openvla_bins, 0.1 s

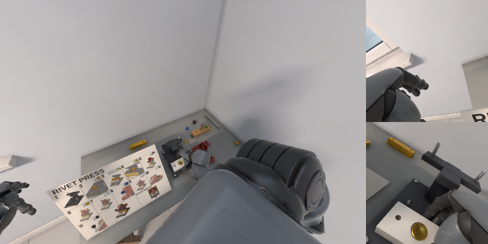R -2 252 767, -13 73 67, -50 -63 59, 58, tips 17 11 124, 27 86 125, 6 86 124, -14 42 57. L -545 267 422, 1 68 74, 82 42 -39, 96, tips 17 13 122, 29 -106 123, 6 -107 125, -18 -107 121. Base. Head -44 47. Camera 1547, 0 -69 -73

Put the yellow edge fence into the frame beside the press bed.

128 128 128 128 128 128 178 128 128 128 128 128 128 128 128 128 128 129 129 128 128 128 128 128 128 255 128 128 128 128 128 128 128 128 128 128 128 128 128 128 128 128 128
